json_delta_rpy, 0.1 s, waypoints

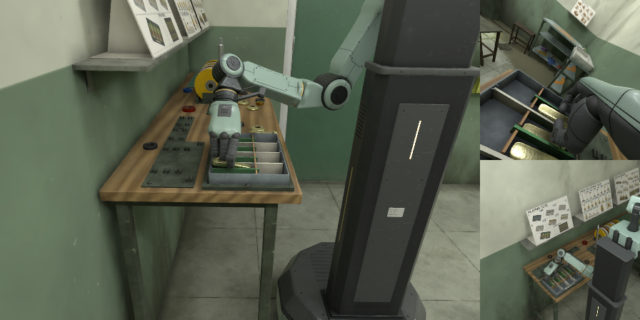R -224 492 33, -7 0 -100, -100 5 7, 7, tips 22 36 130, 24 71 132, 8 54 76, -14 52 68. Base. Camera -985 474 407, 90 -1 -43, 0 -100 2

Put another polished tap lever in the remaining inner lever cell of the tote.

{"arm": {"position": {"x": 0.0, "y": -0.2, "z": 0.6}, "rotation": {"roll": 0.1, "pitch": 0.2, "yaw": 0.5}, "grip": 0.07, "thumb": {"thumb_x": 0.0, "thumb_y": -1.0, "thumb_z": 0.0}, "index": {"index_x": 0.0, "index_y": 1.0, "index_z": 0.0}, "middle": {"middle_x": 0.0, "middle_y": -0.8, "middle_z": 0.9}, "ring": {"ring_x": 0.0, "ring_y": 0.0, "ring_z": -0.1}}, "base": {"forward": -0.8, "left": 0.0, "turn_left": -0.1}}
